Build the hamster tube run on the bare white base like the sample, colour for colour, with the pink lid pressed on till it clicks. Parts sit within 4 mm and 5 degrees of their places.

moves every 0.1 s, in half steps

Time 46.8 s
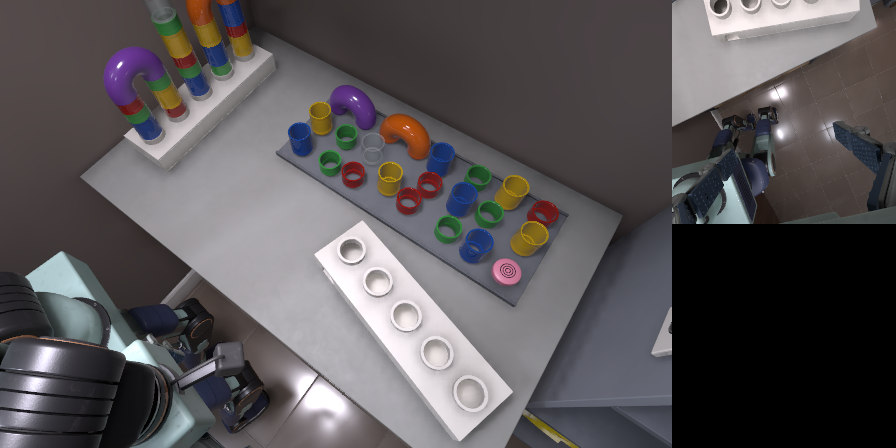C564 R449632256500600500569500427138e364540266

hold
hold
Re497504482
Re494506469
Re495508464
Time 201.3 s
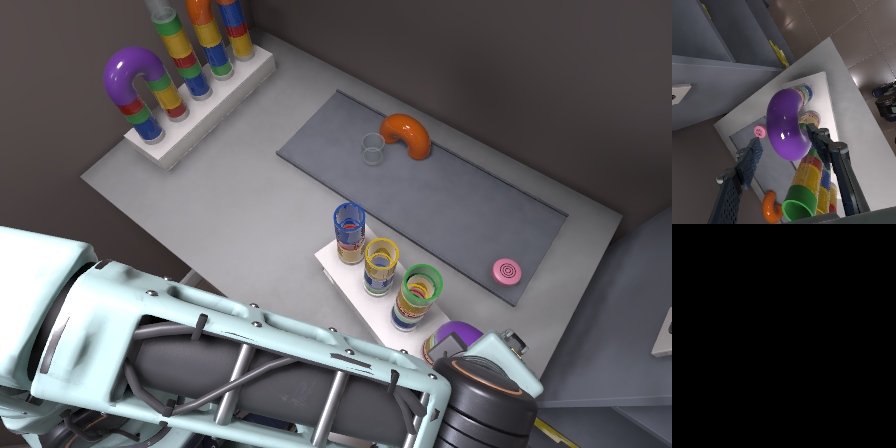C564 R535631268532592524426540446072e430542269

R516418512499498502500
R547442537497494503500
R559480565497494505500
R553508583497496503500
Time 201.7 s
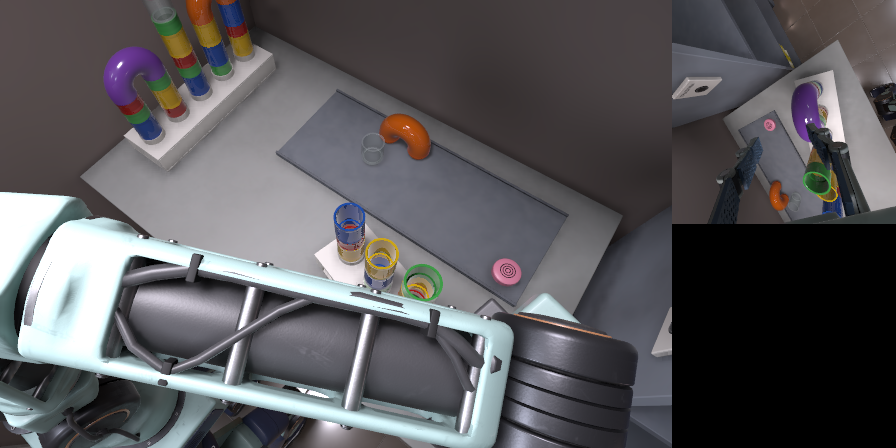C564 R542618275529593523427537443072e435544273

R533526595499496502500
R516532599498494501500
R503538598498494501500
R495538600497492503500
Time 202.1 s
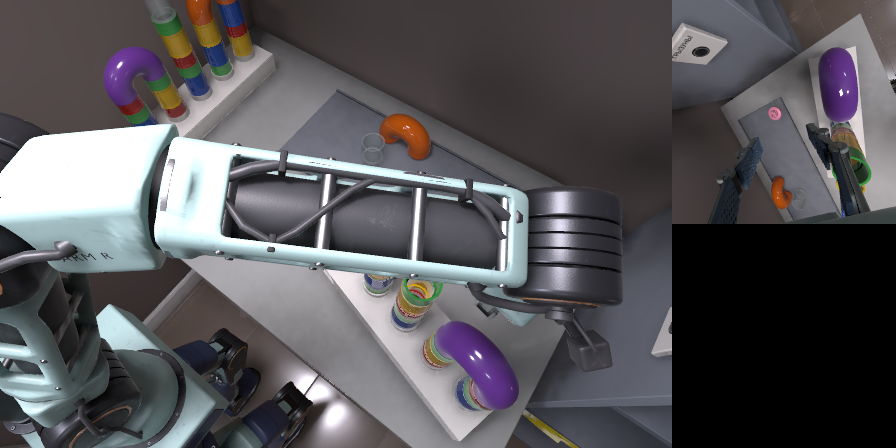C564 R546624296527594522428535439072e440548282

R489538598497492503500
R486540597499494502500
R482542596499494502500
R479542594499494502500
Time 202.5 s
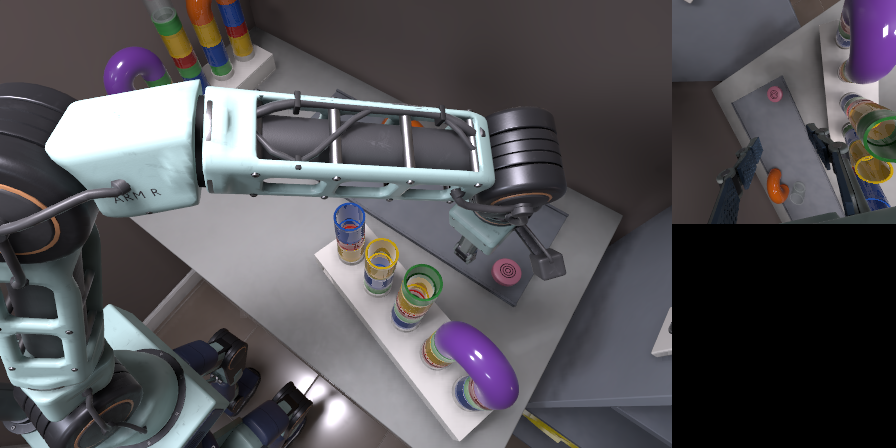C564 R543633317523595521431531435072e442551290

R480542596497494503500e499522550
R480540596497494503500
R479540594499494502500
R479542594499496502500
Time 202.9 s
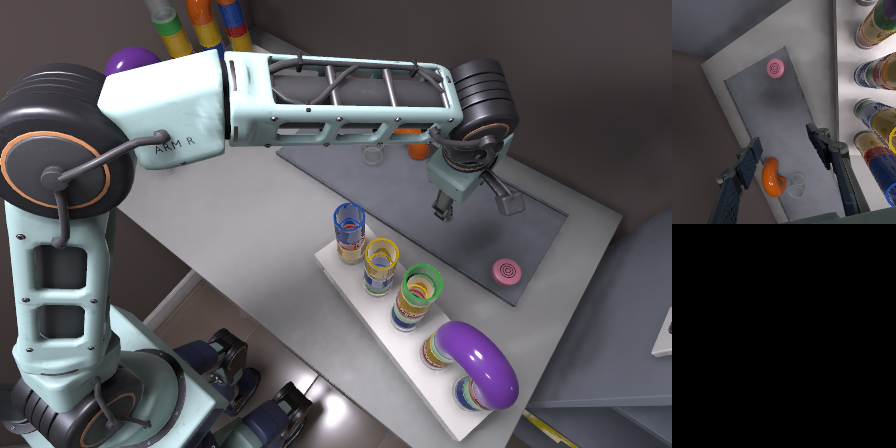C564 R539642338520596520433528431072e442557301

R481540592499496502500
R479540594499494502500
R479540594498494501500
R479540594498494501500
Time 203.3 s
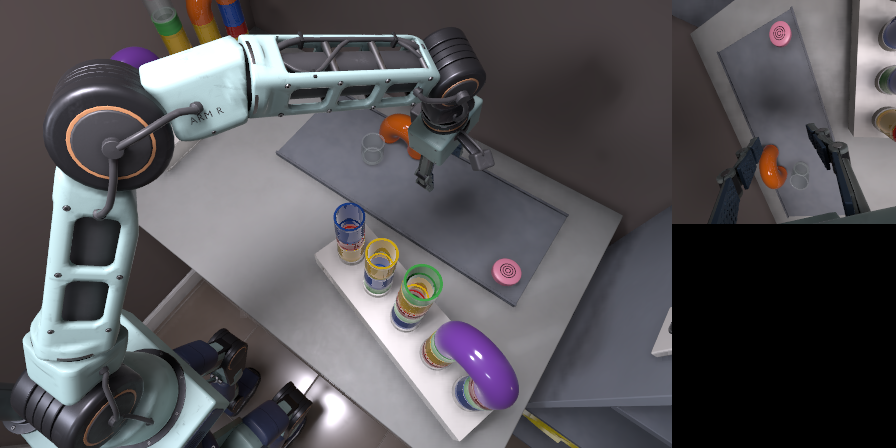C564 R535651358518597518435525428072e444564311

R478542597499494502500
R481542594499496502500
R480542596499496502500
R478542597499494502500
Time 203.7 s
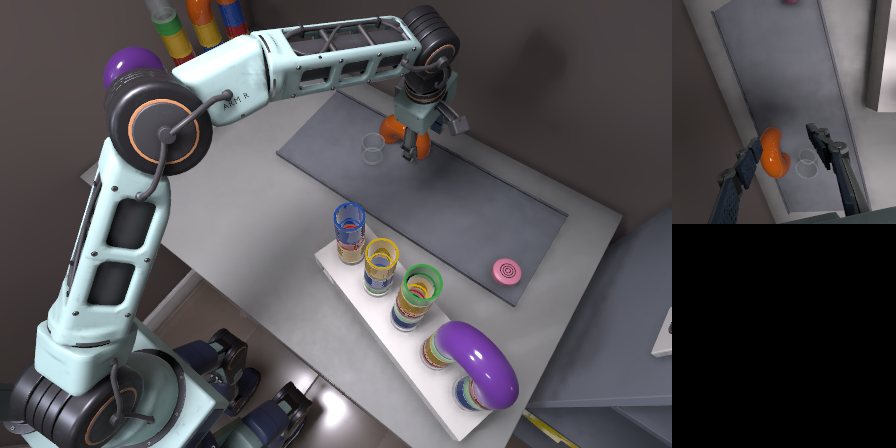C564 R530660379515597517437522425072e447576322

R482540596499494502500
R483540593501494502500
R483536585501496502500
R487528568500496500500
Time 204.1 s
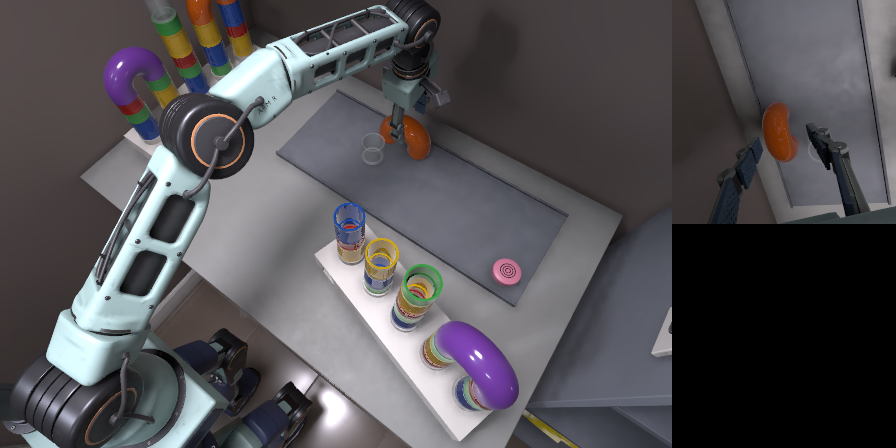C564 R526669399512598515440520423072e452594330

R492516539
R498506515
hold
hold
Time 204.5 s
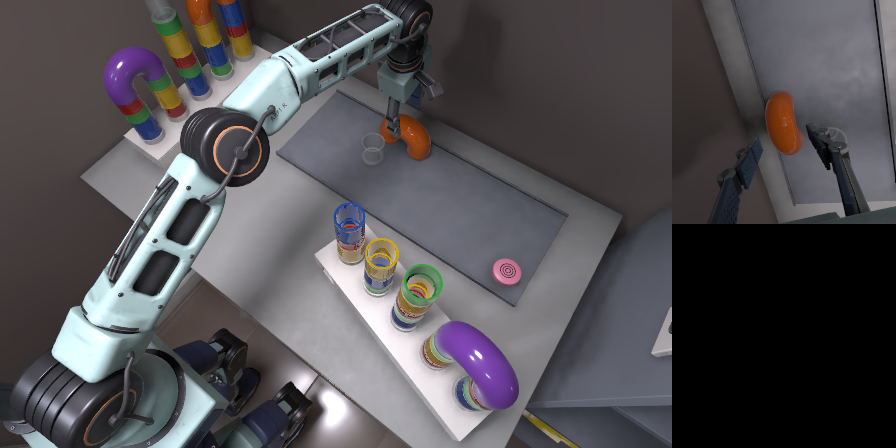C564 R525671404512598515441520422072e454600331

R503518505501500502500
R505536511
R507548511
R506544509
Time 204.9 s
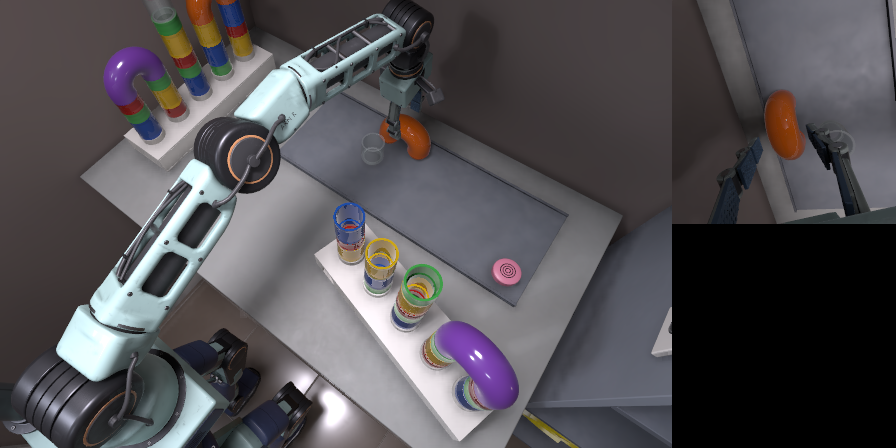C564 R526677406511598515441519422072e457606332

R506540507
R505534505500500500475
R503520503
R501508502
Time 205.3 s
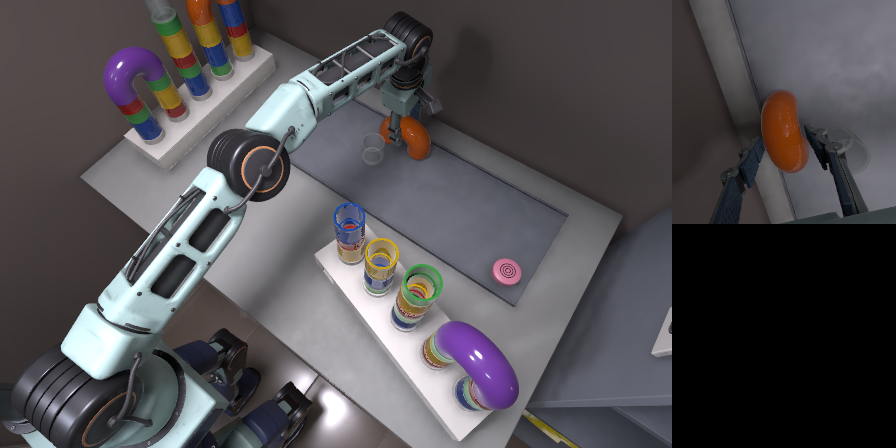C564 R527684407511598515440519422061e459612332

R500502500
hold
hold
R502470499500500500493
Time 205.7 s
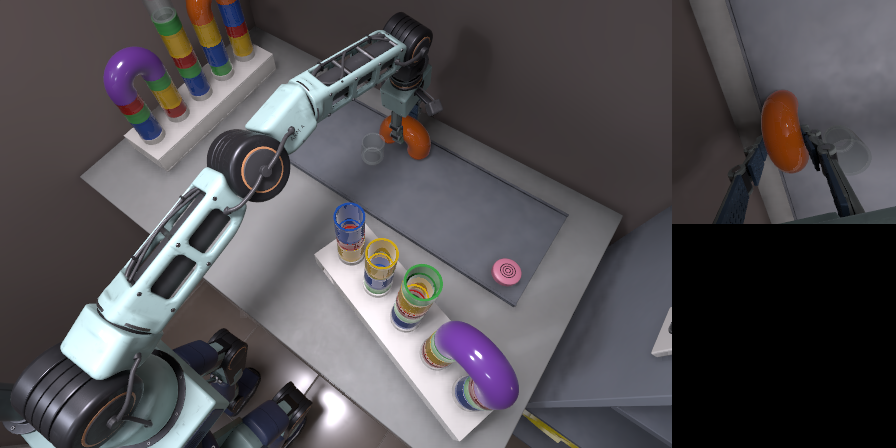C564 R527684407511598515440519422053e459612332

R504442493500500500504
R519436462500504500500
R533452429500510500500
R539466411500512500500e476416481
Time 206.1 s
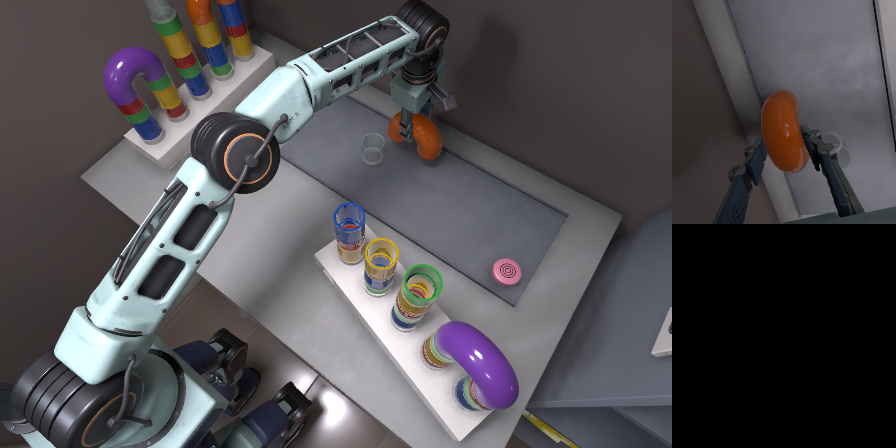C564 R531673399512598516438520424053e458601329

R537472403500512500500e480426478
R526468404498512499500
R516460405498512499500
R494446413498510501500
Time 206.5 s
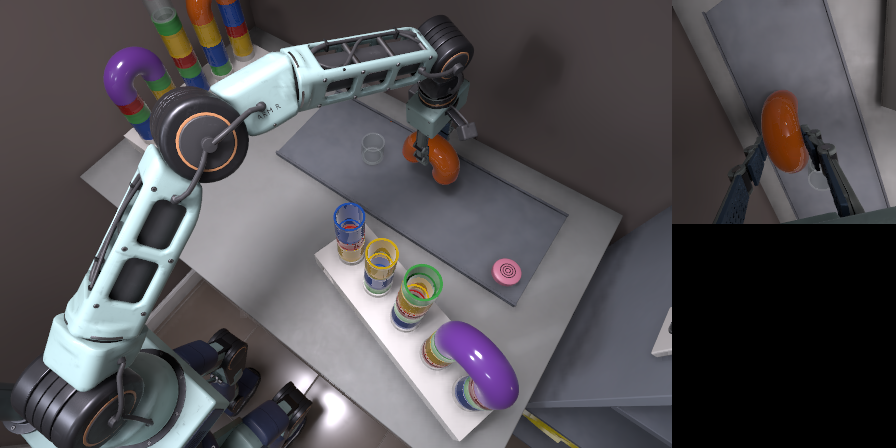C564 R537664376514598515431520431053e453584324

R473436422498508501500
R461432430498506501500
R461434430498506501500
R464438425499506502500
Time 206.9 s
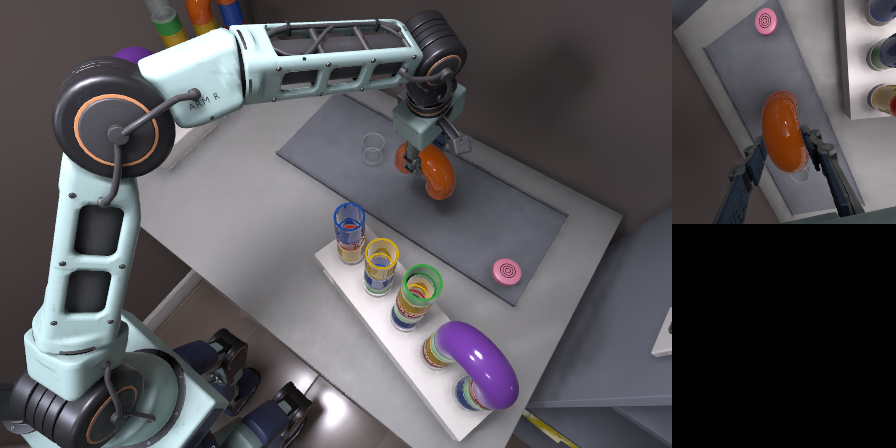C564 R529650360515598514428521434053e442566315

R471440421499506502500
R472442418498506501500
R470440417498508501500
R468440419498508501500
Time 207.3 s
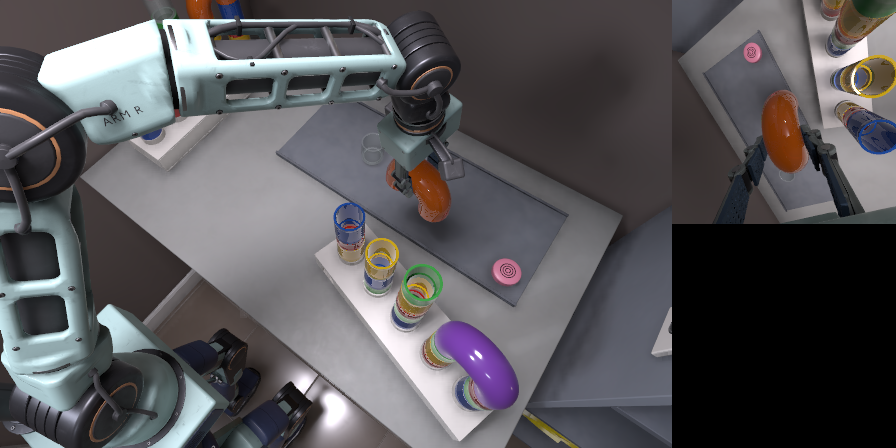C564 R522638342516598513424521438053e433554302

R469440423498506501500
R473448435499506502500
R478458448
R488476470498502501500
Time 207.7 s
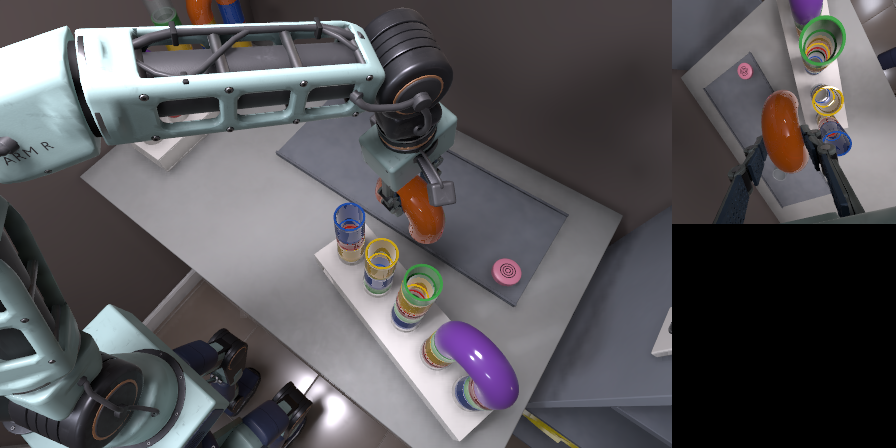C564 R517628329516598513422520441053e425546290

hold
hold
hold
R477498492
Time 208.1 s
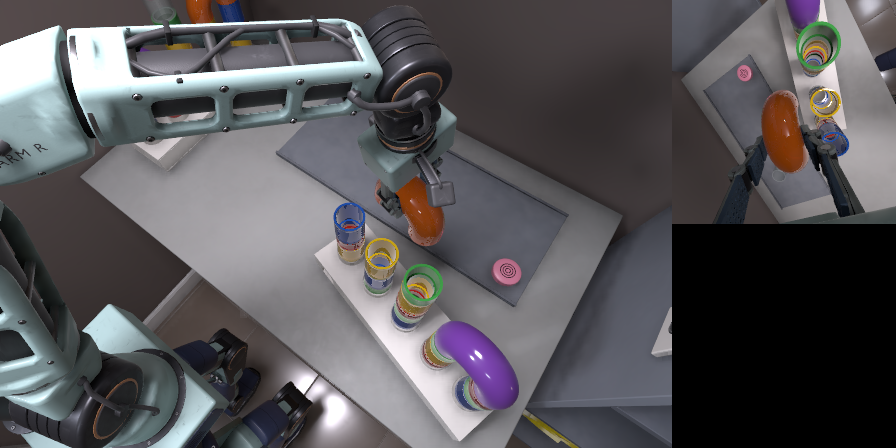C564 R516628329516598512422520441053e425545289

R452498482500498500500
R435498472
R432500470
R445504479499498502500
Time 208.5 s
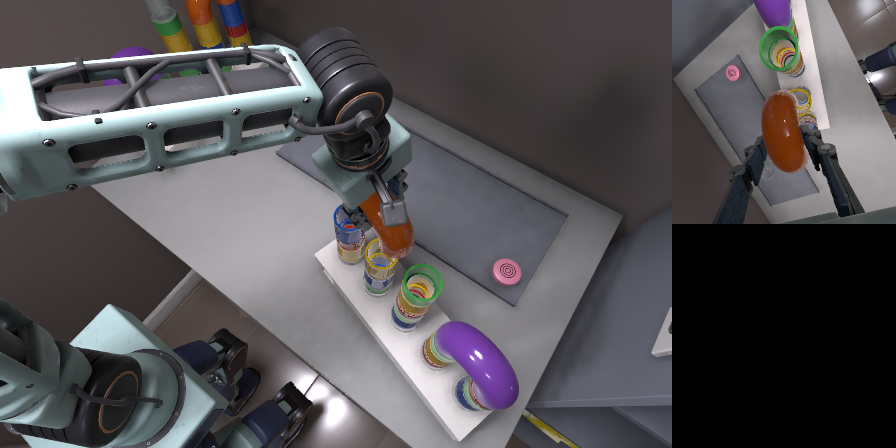C564 R503628323516598513423520440053e417540274

R463506487
R482510494
R495510497
R500508500
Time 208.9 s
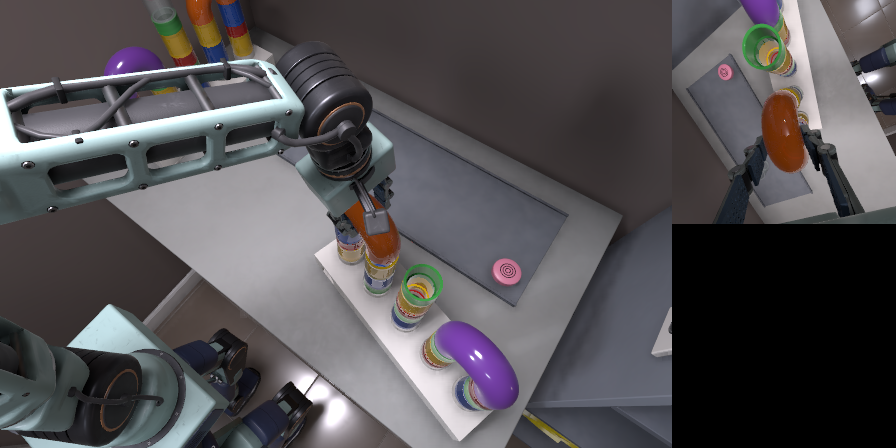C564 R499630322515598512423519440053e416540269

R500508500
R500510500
R500512500
R499518498
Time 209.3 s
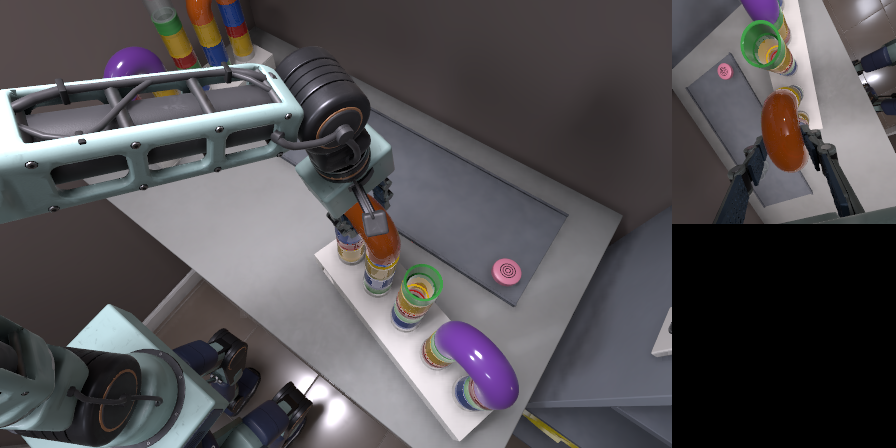C564 R499631322516598513423520439053e416540269

R501522496
R501522496
hold
hold
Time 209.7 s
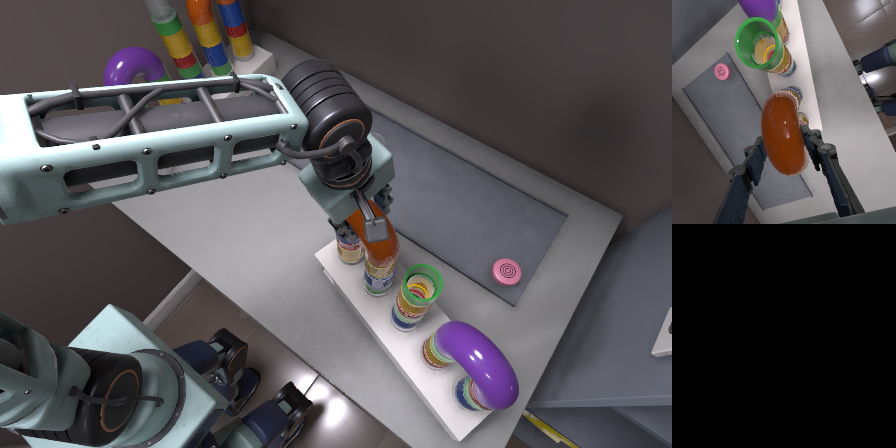C564 R499634322515598512423519440053e416540270

hold
hold
hold
R500500500500500500519
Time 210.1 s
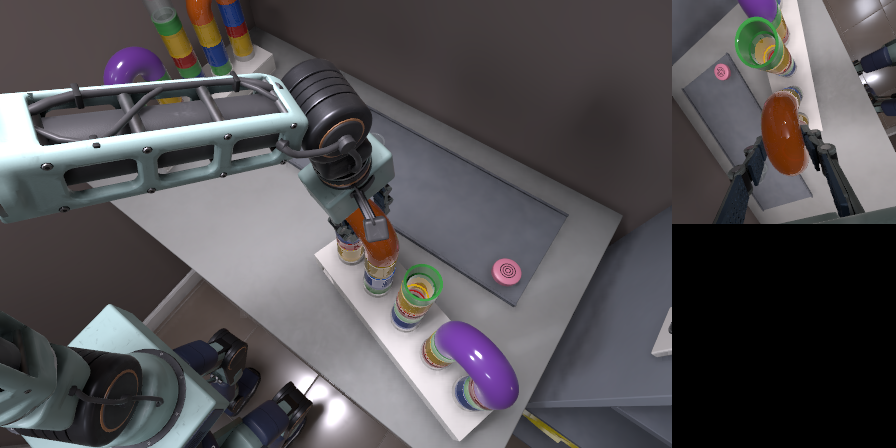C564 R499634322515598512423519440053e416540271

R500500500
hold
hold
hold
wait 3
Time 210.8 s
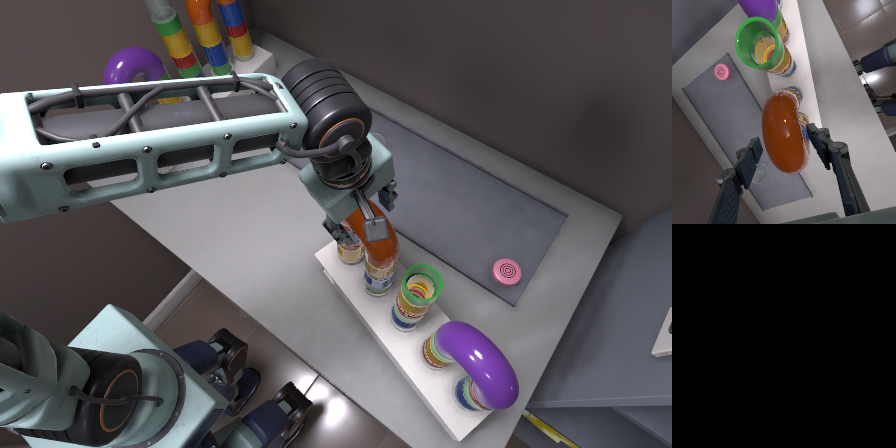C564 R499634322515598512423519440072e416540271

R498482499
R492450494
R487420491
R484402488
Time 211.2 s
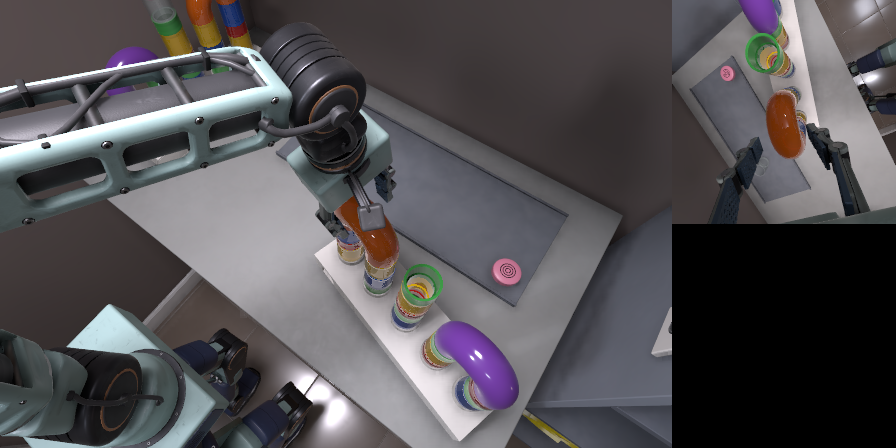C564 R497621320515598512423519440072e415539264

R485400500500500500500
R486412518
R491444537498494501500
R499492552496482501500
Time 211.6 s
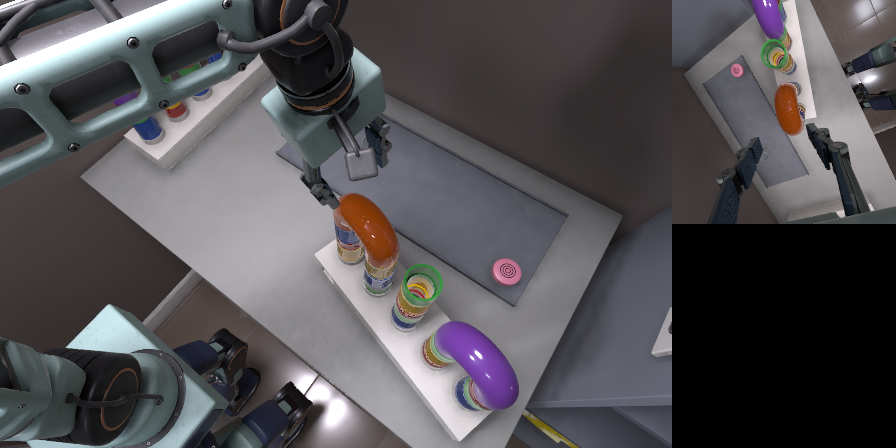C564 R495606323515598512424520438072e415539261

R505528559494472500500
R507544558493466498500
R507550556494464500500e505514573
R510556561494462500500
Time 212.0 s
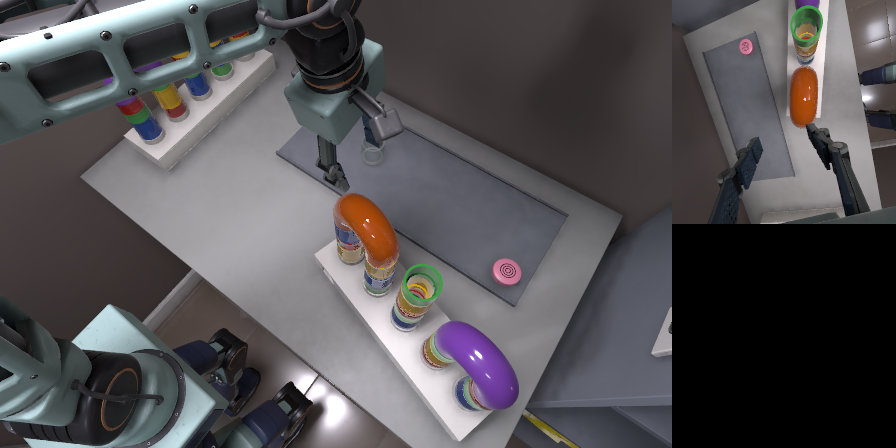C564 R497615337512599510444516419072e416541277

R512566569493462498500
R511574572493464498500
R512578576496466499500
R514580575496466499500
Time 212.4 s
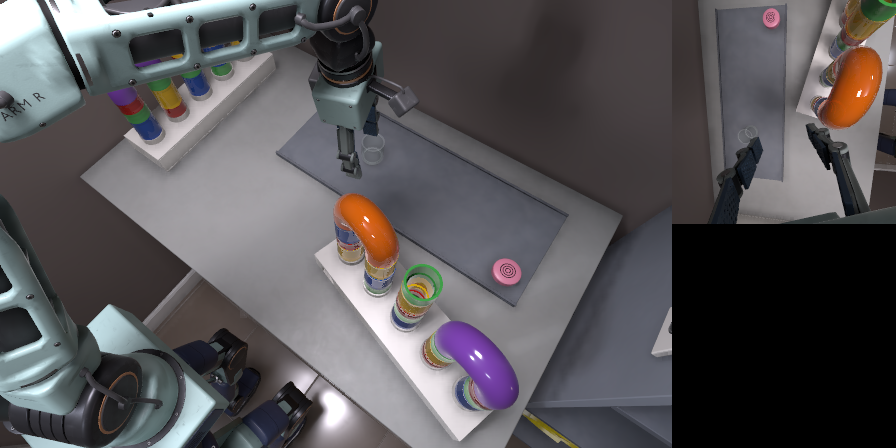C564 R499631354511599508468511406072e421547295

R514580575495466497500
R514580575495466497500
R512580576496466499500
R514582577496466499500
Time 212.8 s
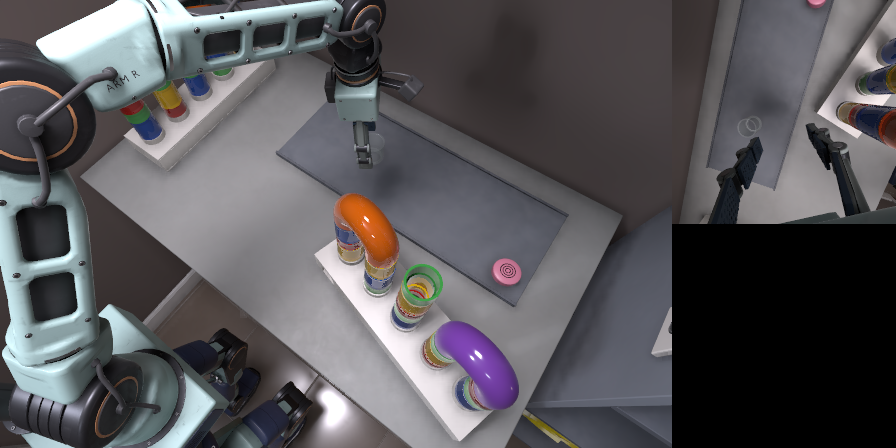C564 R502649370509599506493507400072e428558311

R514580575495468497500
R512580576497468497500
R512580577498466499500
R514580577496466499500
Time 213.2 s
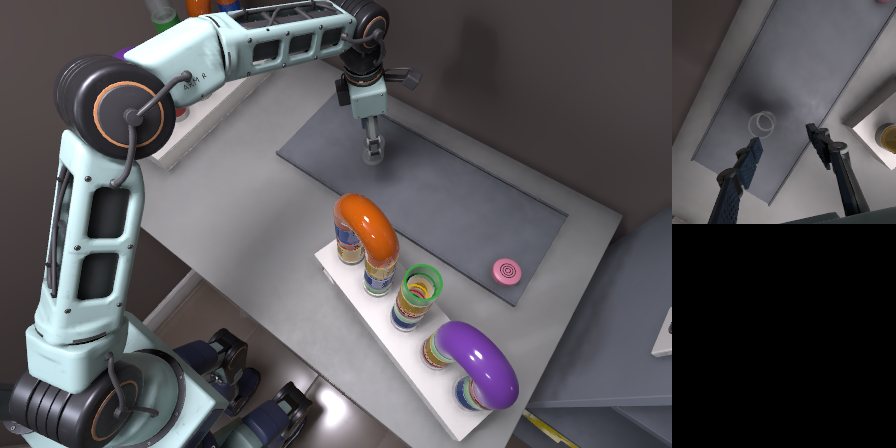C564 R505666386509600504518503402072e436572323

R514574571496468499500
R511560557497474497500
R508540539499482498500
R501516520
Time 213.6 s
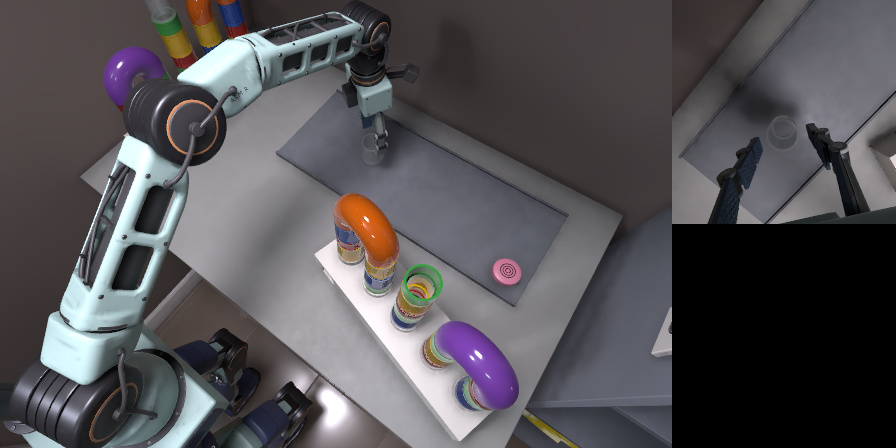C564 R507678397509600503534500406072e443588332

R501502504
hold
hold
R501520502
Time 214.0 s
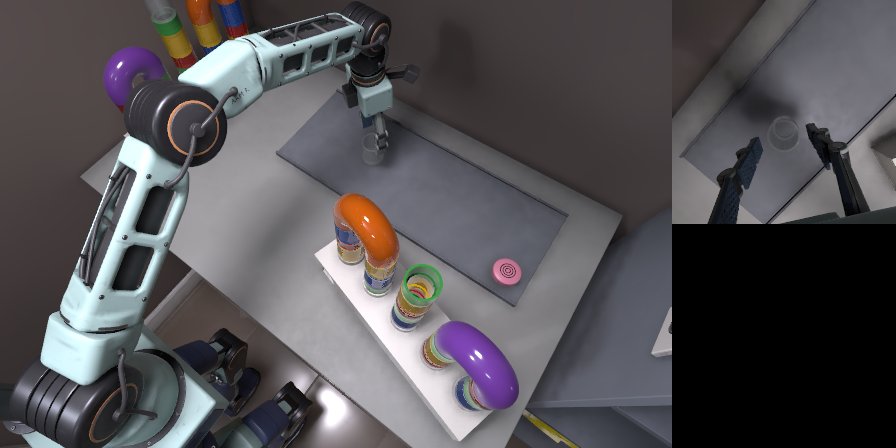C564 R507678397509600504534500406072e443588332

R498542501
R500550500
R500540500499500498475
R500524500
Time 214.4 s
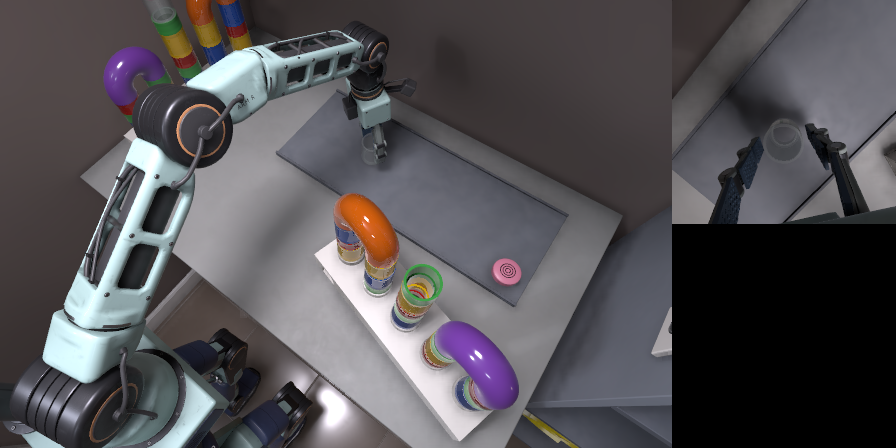C564 R507688397509600503534500406065e444592333

R498512501500500500500
Re495502503
R500500500
hold
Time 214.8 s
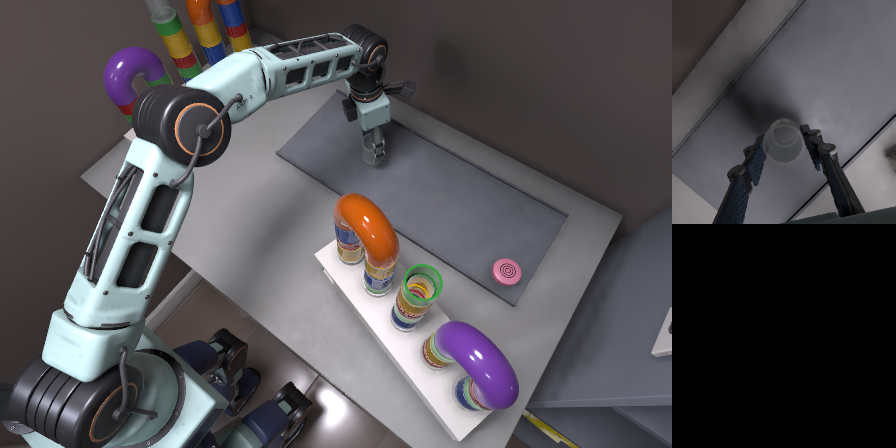C564 R507688397509600503534500406054e443592334

R500500500500500500492
R499496498
R501470489
R506440476
R510424452
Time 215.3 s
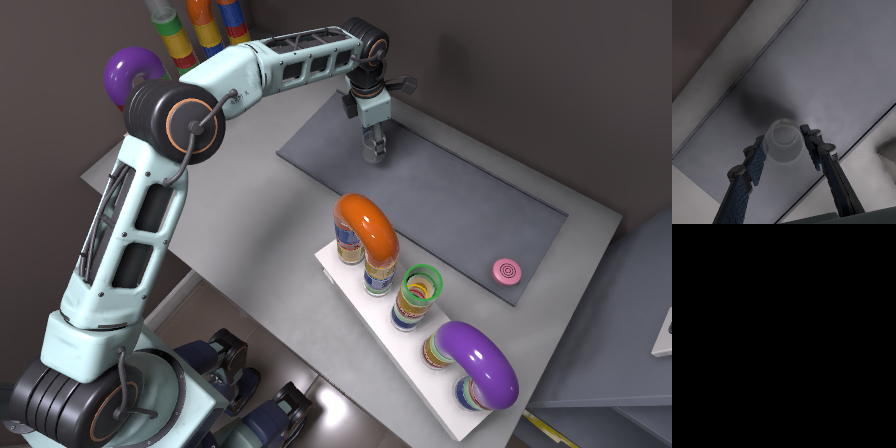C564 R507682395510599504534500406054e442588332

R515422430
R516426419
R515432415
R517432415498502501500
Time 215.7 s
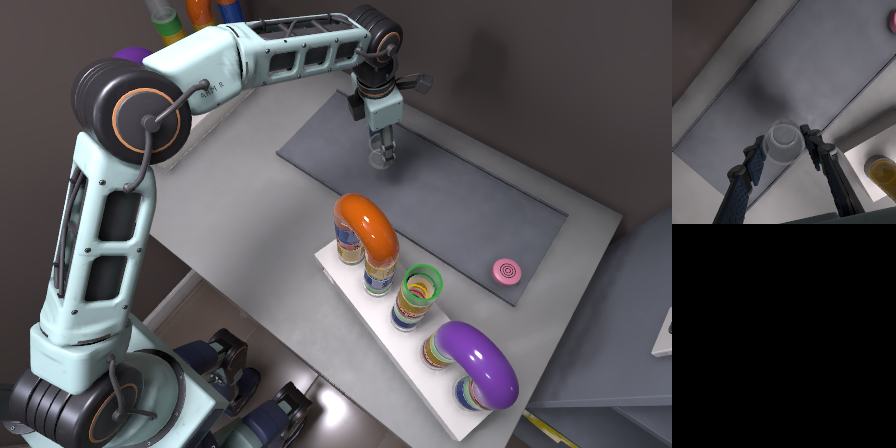C564 R510666378510599504534501406054e439571321

R517432415
R516432413
R515434415
R515434417
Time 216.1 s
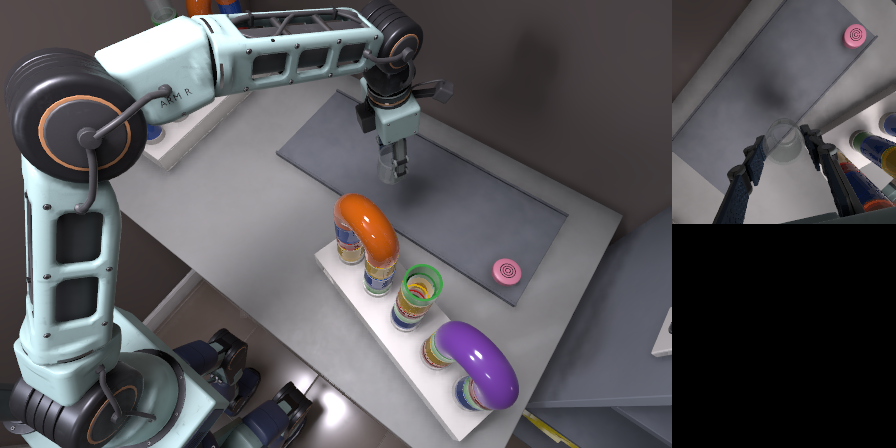C564 R514651360510599504534500406054e437560309

R519432414498502501500
R516434413
R517434415
R515434417
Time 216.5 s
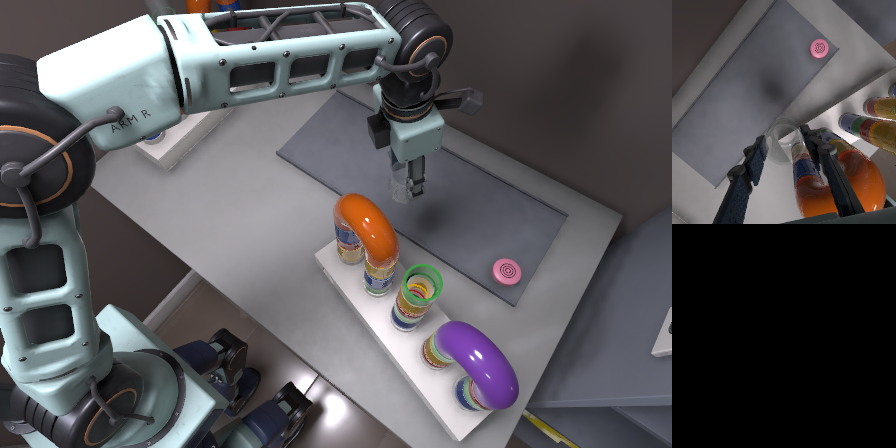C564 R517637341510599504533500406054e435552297

R517434417
R517434415501502502500
R517434415
R518434412
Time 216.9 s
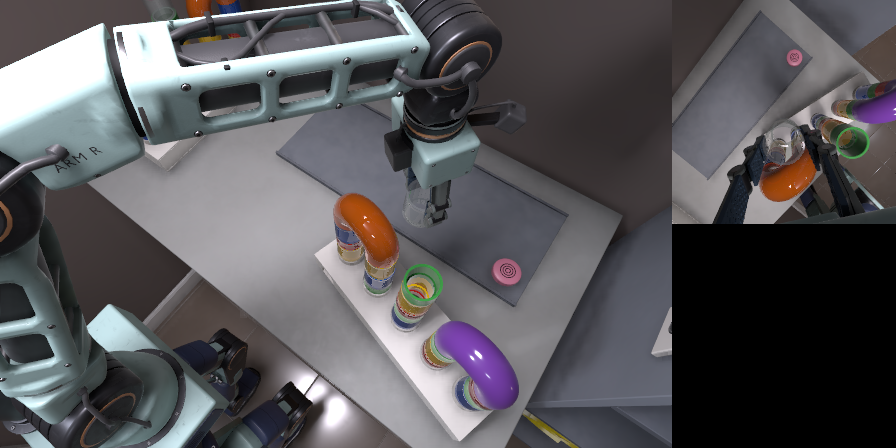C564 R521622322509599504532501405054e433547287

R517444417
R515476430498502501500
R509506448
R505514474
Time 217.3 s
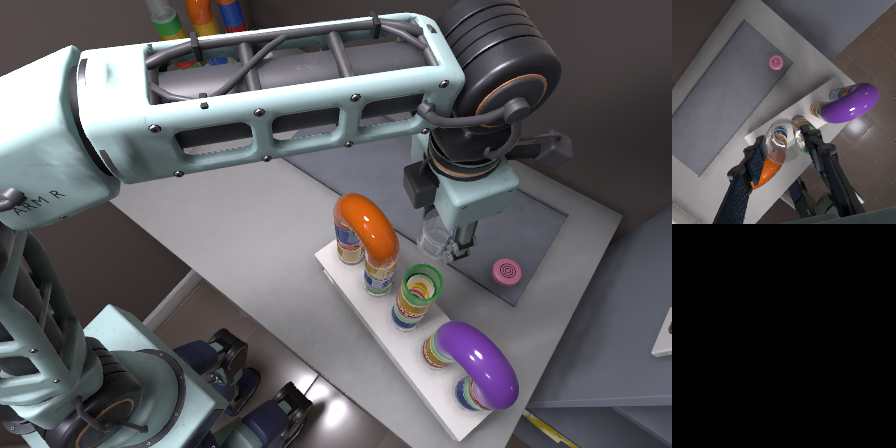C564 R524616307509600504531501405054e433545281

hold
hold
hold
hold
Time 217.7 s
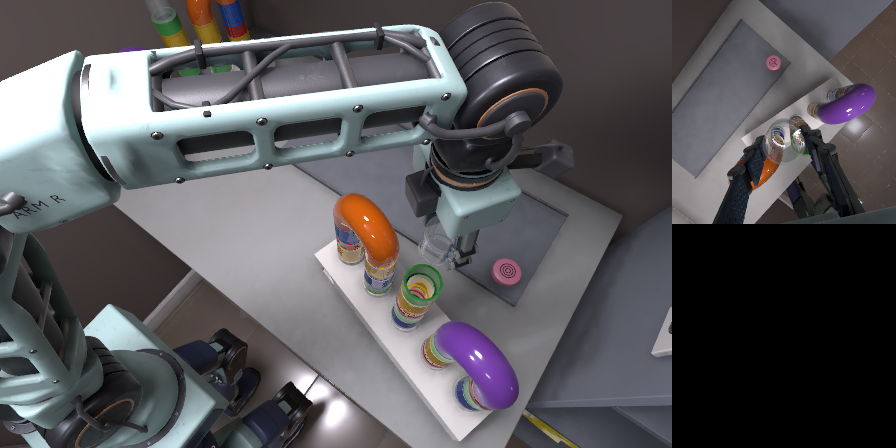C564 R524617306509600503531500405054e433545281

R488502478
R478504456
R475502451
R479504458
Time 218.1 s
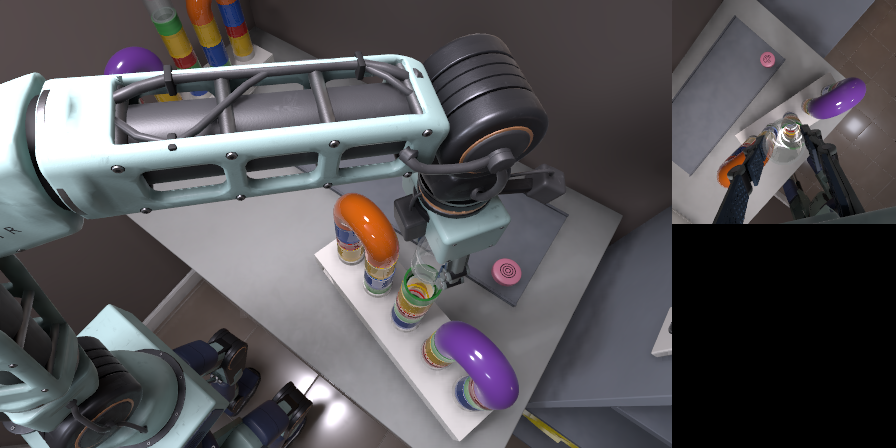C564 R520617299510599504531501405054e429543276

R488508476
R496512493
R500514500
R501516502
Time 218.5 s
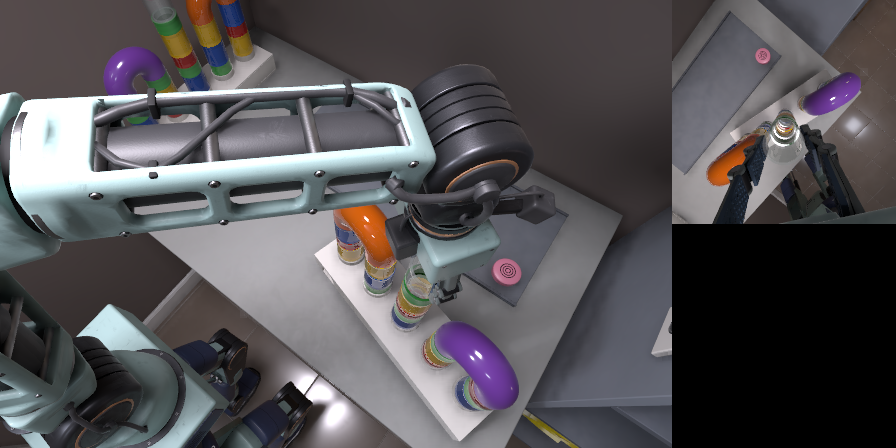C564 R519620296509600503531500405054e427542274

R500516500
R500516500
R500510500
hold
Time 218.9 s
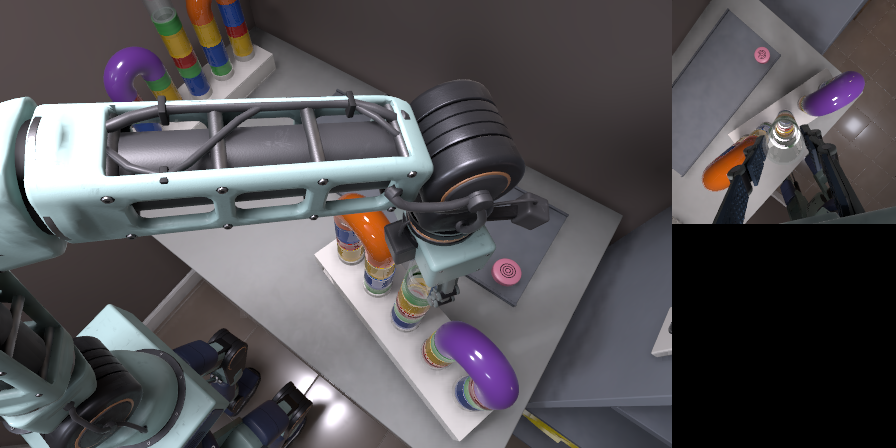C564 R519622296509600503531500405054e428542274

hold
R500504500500500500516
hold
hold
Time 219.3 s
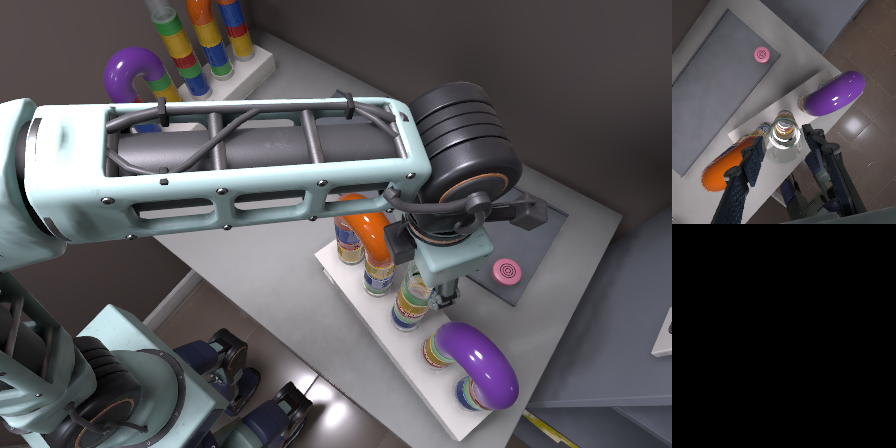C564 R519623296509600503531500405066e427542274

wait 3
R500500500
hold
R507492504
R521478511e516508523
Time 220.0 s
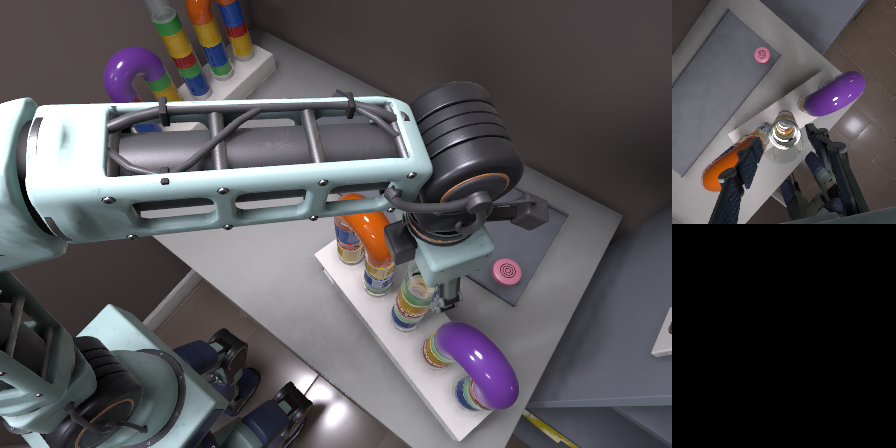C564 R520622296510599503531500405070e428542275

R538492517499506498500e526514537
R552530524500516494500
R561566527500522492500
R563580527500522492500
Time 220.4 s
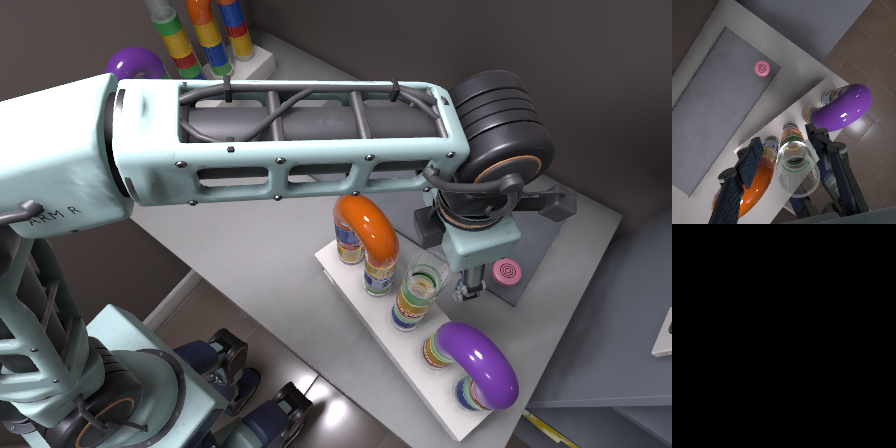C564 R530627301513599502522499402070e435546284

R563586529500520492500
R563586529502520491500
R563586527502520491500
R561586527500518492500
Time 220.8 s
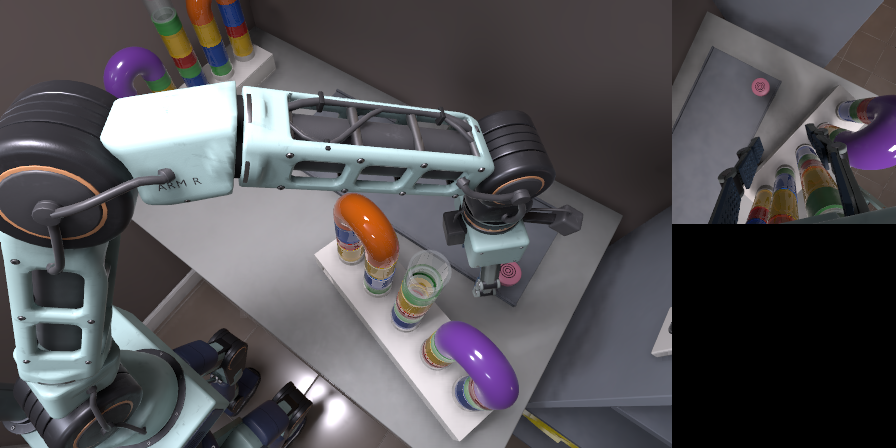C564 R543646307518598500507499400070e447556294

R561586527500518492503
R561588527502518491500
R561586527502518491500
R561584527501518489500
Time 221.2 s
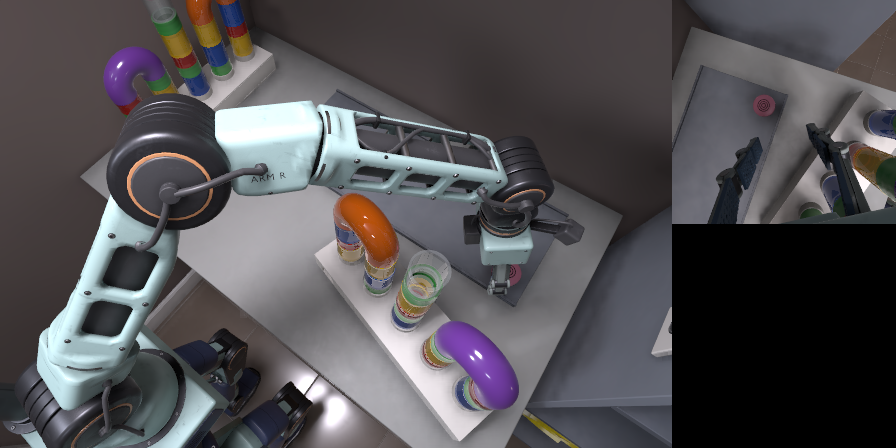C564 R557664313522597497493499400073e459569303

R561586529499518490500
R561588529500518492500
R559580526502516493500
R549566520502514493500
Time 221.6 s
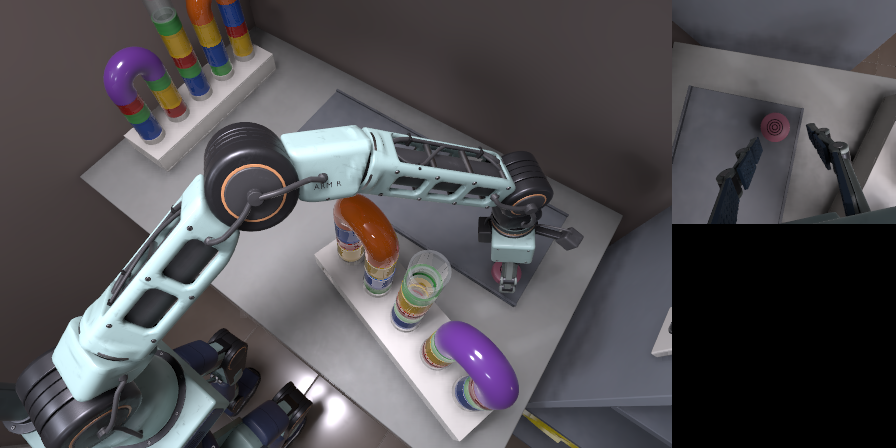C564 R570682319526596494480499402073e470586310

R533544514500510494500
R515522509501504496500
hold
hold
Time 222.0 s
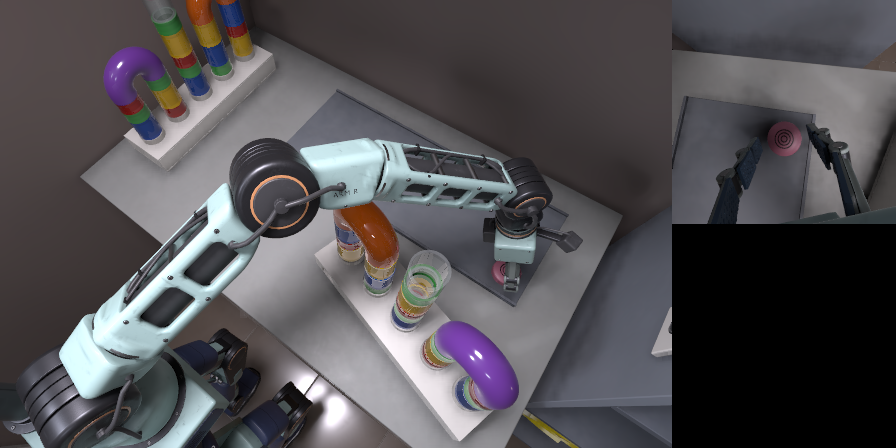C564 R574688321528596493476500403073e473593311

R500500500
R500508500
R502522501
R502532501
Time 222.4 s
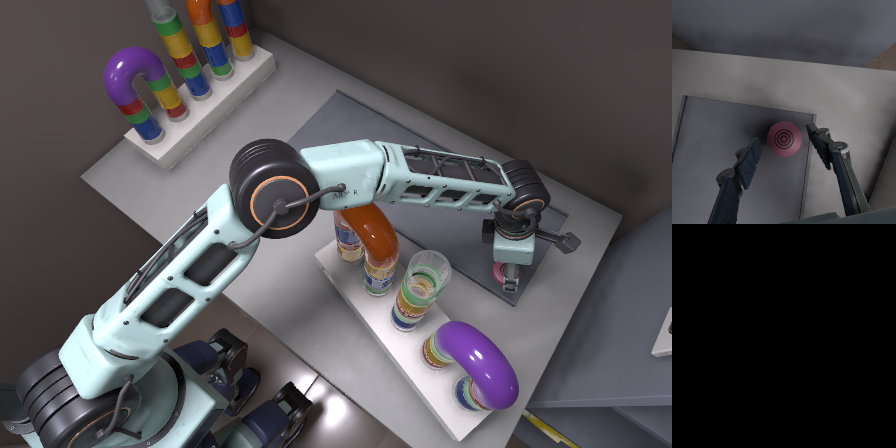C564 R574690321529596493476500403073e473594311

R502532501
R500520500500500500467
R500510500
R500504500
